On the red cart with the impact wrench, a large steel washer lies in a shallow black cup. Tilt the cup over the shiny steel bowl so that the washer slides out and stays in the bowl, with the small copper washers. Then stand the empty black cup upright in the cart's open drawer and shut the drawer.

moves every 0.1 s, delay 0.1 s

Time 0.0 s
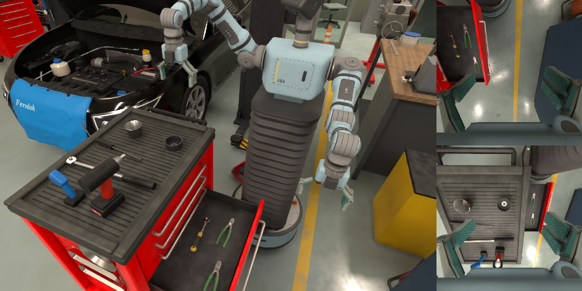C540 R459610484500600500593500462120e488547536 L584661381500600500592500462120e606622434

hold
R499500501
R496501502498498499500
R490504505495494498500
R484508508492490496500
R478514511490487496500
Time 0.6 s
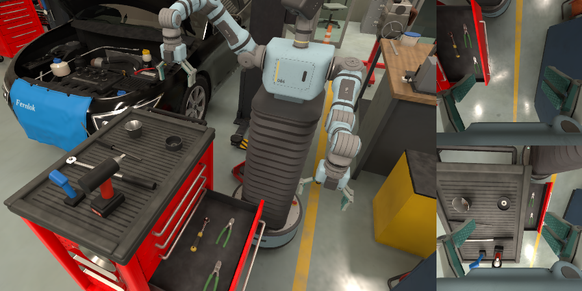C540 R457611484502600497594497466120e486549539 L584661381500600500592500462120e606622434

R474521513487485496500
R474527513484482496500
R476535511482480496500
R480542507481479498500
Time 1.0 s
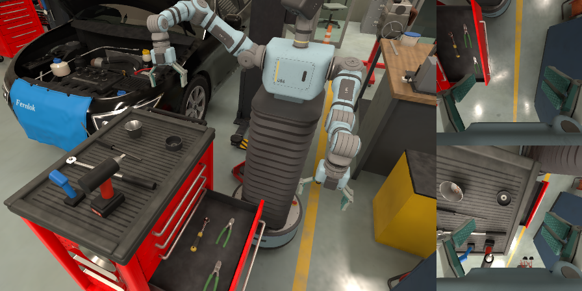C540 R448619489511597479598486488120e474563551 L584661381500600500592500462120e606622434

R485549501480479499500
R491553495480479500500
R498554489480480501500
R505550484481482502500
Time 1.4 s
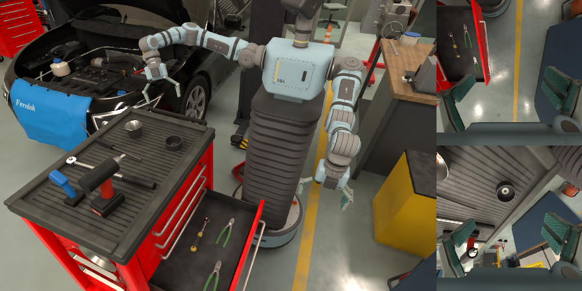C540 R441638490525587457596484523120e465590561 L584661381500600500592500462120e606622434

R511546479482483502500
R513538479485486503500
R513529481488490502500
R510520486492494502500
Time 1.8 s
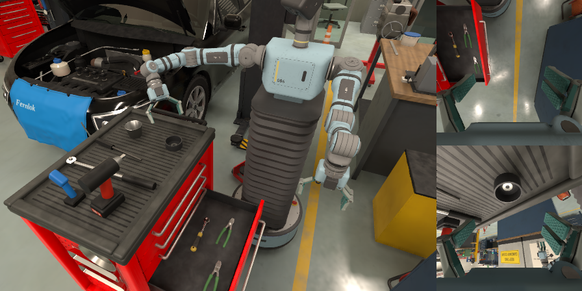C540 R444656483536575444587495548120e465616559 L584661381500600500592500462120e606622434

R506511492496497501500
hold
hold
hold
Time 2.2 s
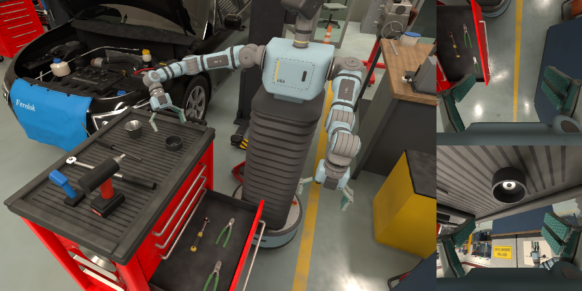C540 R447662479538571440584500554120e466623558 L584661381500600500592500462120e606622434

R501504499500500500479
R502510497
R503518495
R504524494
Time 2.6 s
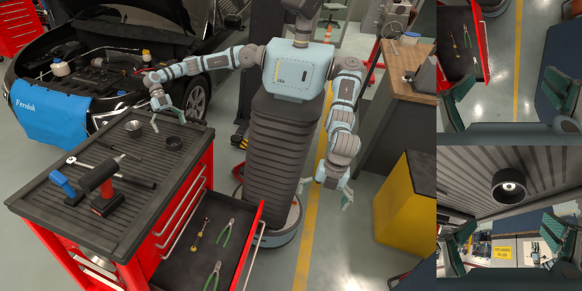C540 R448664479538571441584500554109e466625557 L584661381500600500592500462120e606622434

R504527496
R502526498
R501523499
R500519500
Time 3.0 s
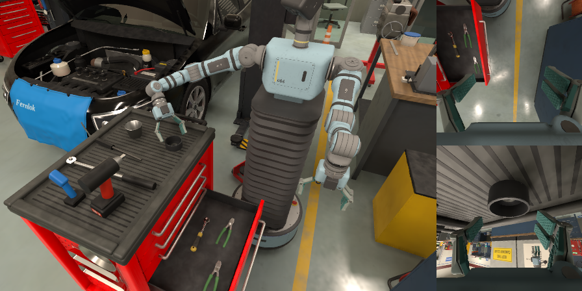C540 R449674477539570440584499554099e469633554 L584661381500600500592500462120e606622434

R500513500
R500508500
hold
hold
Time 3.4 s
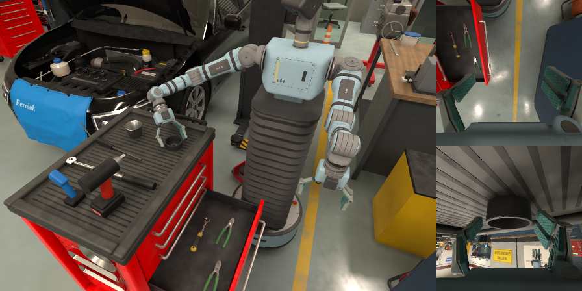C540 R449681477539570440584500554099e470636553 L584661381500600500592500462120e606622434

R500500500500500501460
R500500500500500501460
R500500500500500500460
R500500500500500500460
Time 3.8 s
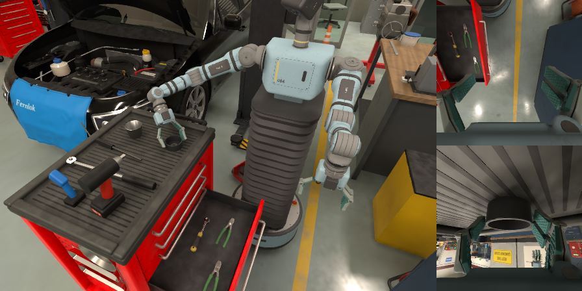C540 R449681477538571440584500554082e470636553 L584661381500600500592500462120e606622434

R500500500500500500490
R500500500500500500490
R500500500500500500490
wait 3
R501495500
R500488500
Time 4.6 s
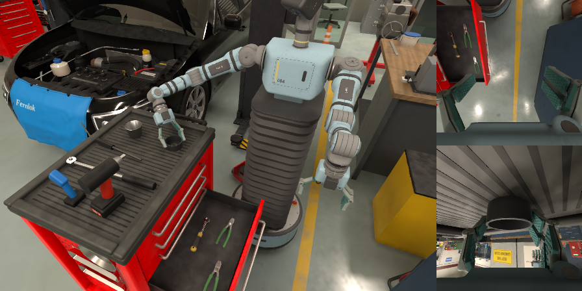C540 R449681477538571440584500554077e470636553 L584661381500600500592500462120e606622434

R498480502501498504500
R494474503502496508500
R487474506505493515500
R480478509507491521500
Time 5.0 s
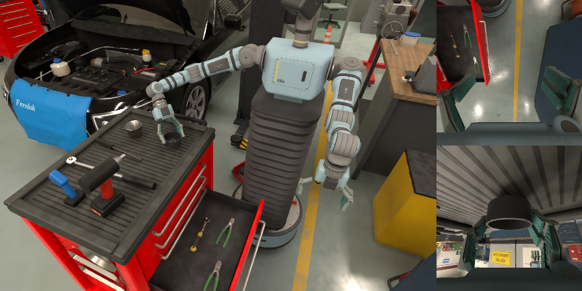C540 R448674477535574443583504556077e468631555 L584661381500600500592500462120e606622434

R472484511509491526500
R466487514511492529500
R461486516512493531500
R457484518513495531500
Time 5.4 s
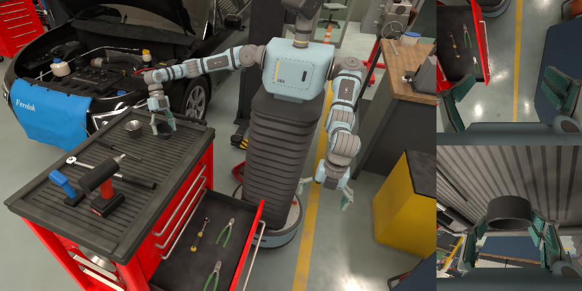C540 R437667482513589456570523567076e466625554 L584661381500600500592500462120e606622434

R453481519514497531500
R452480518514500531500
R454482517513501530500
R457486516513502527500
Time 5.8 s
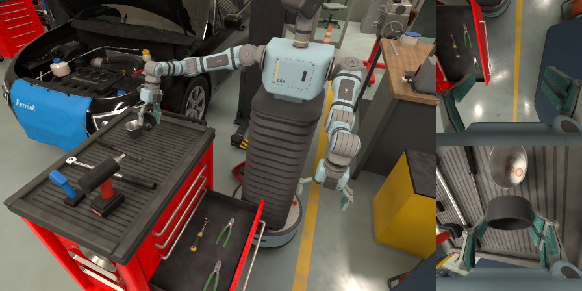C540 R418660489476593473553536576076e465624552 L584661381500600500592500462120e606622434

R469492512510502520500
R480496507506502514490
R491498504503502508490
R498499502502501503490
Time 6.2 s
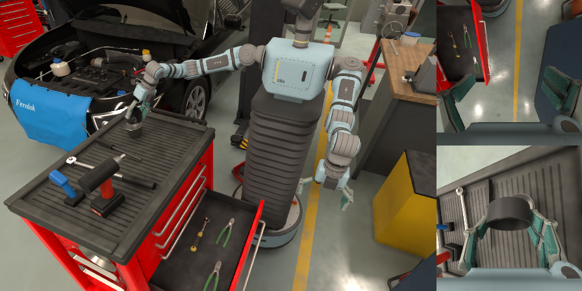C540 R405656494450585486544540581073e465626550 L584661381500600500592500462120e606622434

hold
R500500500500500500500
hold
hold
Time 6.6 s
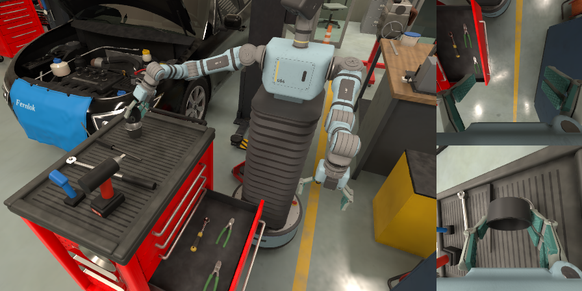C540 R404656494447584488544539581073e466627549 L584661381500600500592500462120e606622434

hold
R497501502502500504500
R493502504505501507500
R487504507509501512500
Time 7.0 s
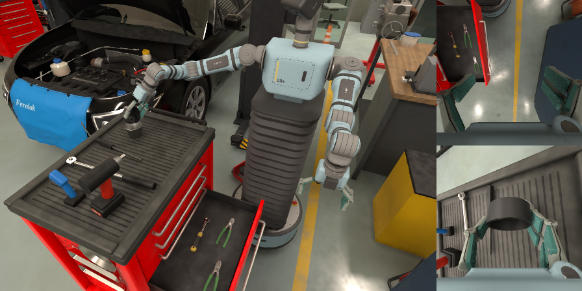C540 R403656495445583489543539581073e466627549 L584661381500600500592500462120e606622434

R483505508512502517500
R483506508513503520500
R488505506511503520500
R495503503509502518500
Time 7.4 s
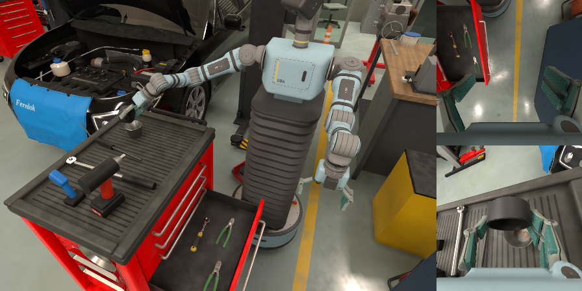C540 R396659498428569503537535586073e468634546 L584661381500600500592500462120e606622434

R501502501508501517500
R505501499507501516500
R507500498506501516500
R507500497506500514500
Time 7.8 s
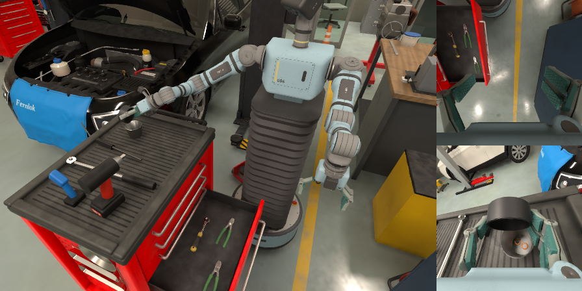C540 R396660498414549510530534589073e473643544 L584661381500600500592500462120e606622434

R506500497506500513500
R504501498504500510500
R503501499503500507500
hold
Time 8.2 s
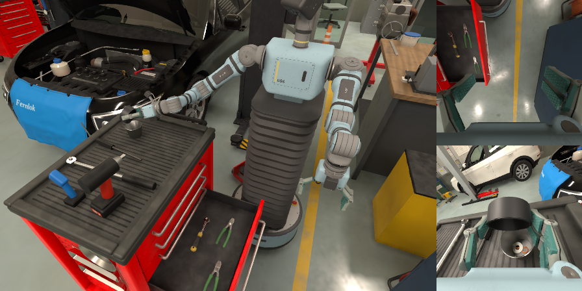C540 R398660497407534513525532591073e478650543 L584661381500600500592500462120e606622434

R501499500500500501500
hold
hold
R505498493497500499500
R512496483493500498500
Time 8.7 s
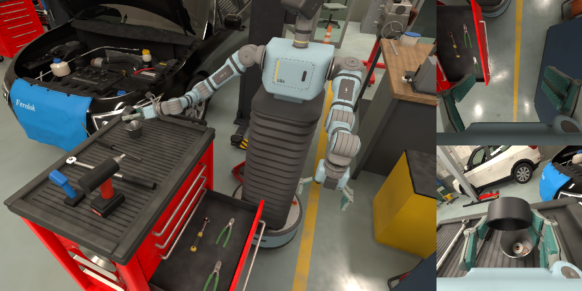C540 R398660497406532513524532592073e479651542 L584661381500600500592500462120e606622434

R523494469488500496500
R531492457483499494500
R536492449479499491500
R539492445476498490500
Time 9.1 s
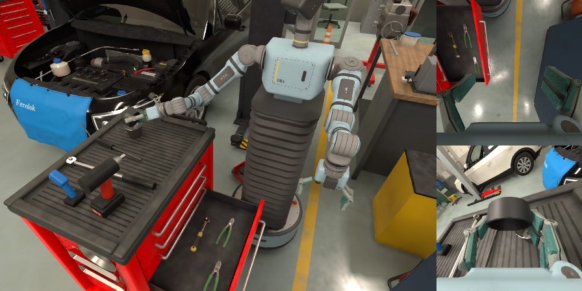C540 R406658486408539508526544586073e482655534 L584661381500600500592500462120e606622434

R540495444475498489500
R540498444475499488500
R540502444475499486500
R541505444474500485500
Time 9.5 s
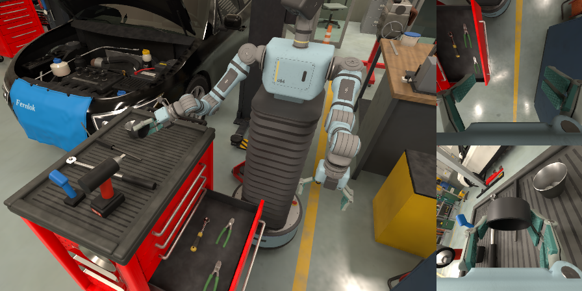C540 R423656464415553492534566567073e490657516 L584661381500600500592500462120e606622434

R541507444474501484500
R541508444475502483500
R541508445476503483500
R542509444475505482500
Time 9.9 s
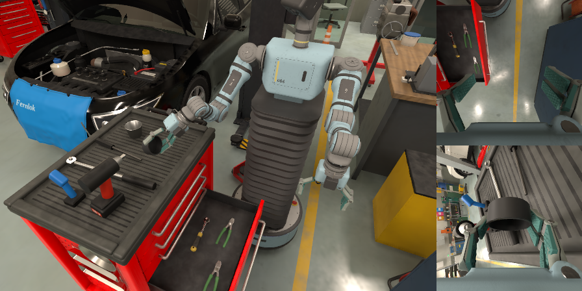C540 R439659441428564473552575541073e500656502 L584661381500600500592500462120e606622434

R543509444475506481500
R542509444475508480500
R541509446476511478500
R541510446476513476500
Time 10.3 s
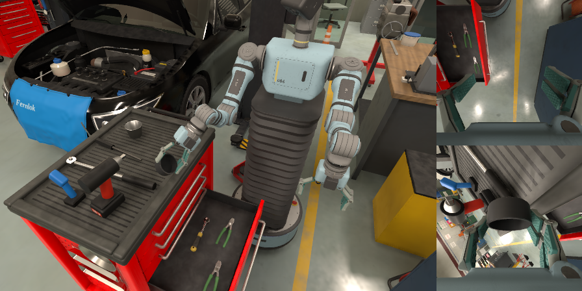C540 R456663418442569457573568510073e510653491 L584661381500600500592500462120e606622434

R538512450476516475500
R535514454477518473500
R529515463479519473500
R524515471483519474500
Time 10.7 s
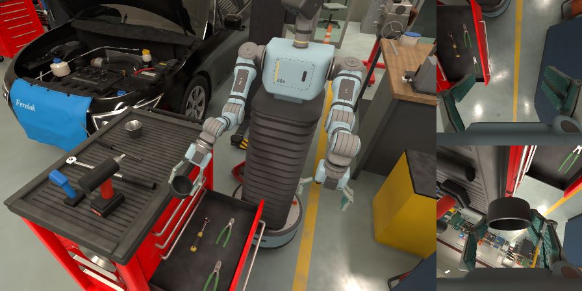C540 R469667400453571448588541477073e516645482 L584661381500600500592500462120e606622434

R517512481488515479500
R511508489492510485500
R505504496495505493500
hold
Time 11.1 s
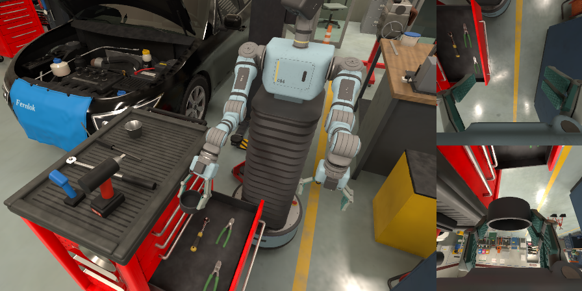C540 R478673389463574443587505450073e517639478 L584661381500600500592500462120e606622434

hold
hold
hold
R501501500 L500501501
R501504500e500504500 L500504501e500505500
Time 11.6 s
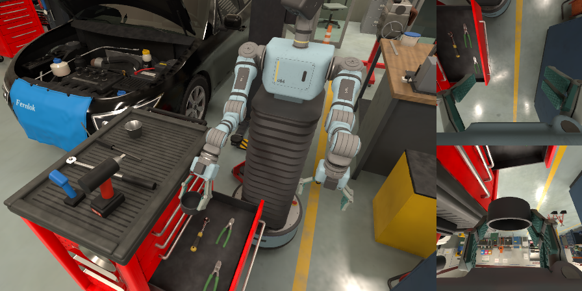C540 R478674388464573442585500448073e517640478 L584661381500600500592500462120e606622434

R500507501e499508500 L500508500e500509500
R500511501e499513500 L500512500e500513500
R500514500e499515499 L500514500e500515500
R500518500e500518499 L500518501e500519500
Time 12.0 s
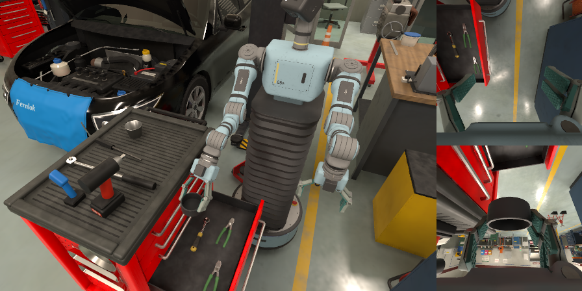C540 R478677388464573442585500448073e517643478 L584664381500600500592500462120e606625434

R500521500e499520500 L501521500e500521500
R500524501e500522500 L501525500e500523500
R501524501e500522500 L500524500e500523500
R501521501e500521500 L500522501e500522500
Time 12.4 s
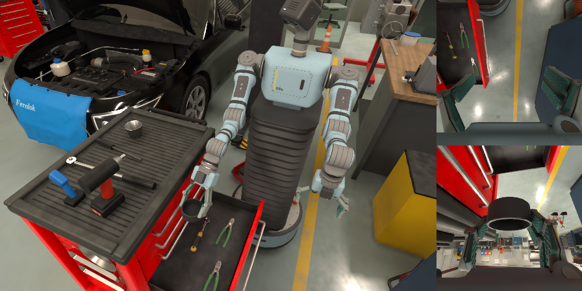C540 R478686388464573442585500448073e517651478 L584673381500600500592500462120e606633434

R501518500e499519499 L500519501e500521500
R500517500e499519499 L500518501e500520500
R500520500e499520499 L500520501e500521500
R500520501e499521500 L500520500e500520500
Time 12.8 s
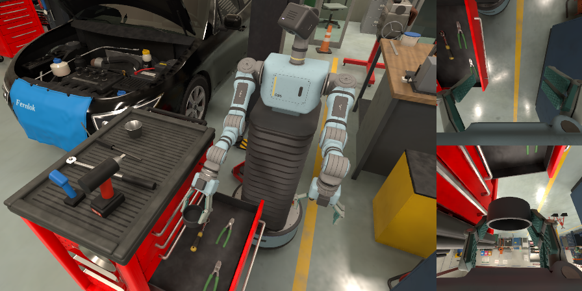C540 R478694388464573442585500448073e517659478 L584682381500600500592500462120e606642434

R500518501e499520500 L500519500e500519500
R500518501e499519500 L501518500e500519500
R500518500e499518499 L501518501e500520500
R501518500e500519499 L500519500e500520500
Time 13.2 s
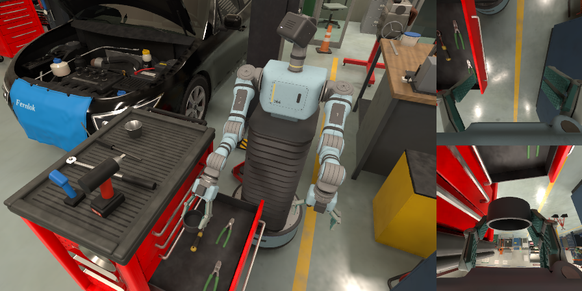C540 R478703388464573442585500448073e517667479 L584690381500600500592500462120e606650434

R501518500e500520500 L500520500e500520500
R500519500e500520500 L500519500e500520500
R500519501e499520500 L500519501e500521500
R500520501e499520500 L500520501e500521500
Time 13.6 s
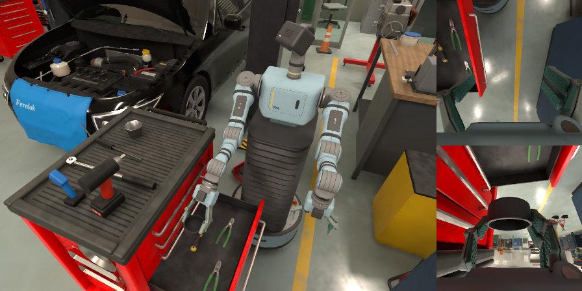C540 R478711388464573442585500448073e517675478 L584698381500600500592500462120e606658434

R500520501e500520500 L500520500e500520500
R500518500e499519499 L500519500e500519500
R501518500e500520499 L501518500e500520500
R501519500e500521499 L501520501e500521500
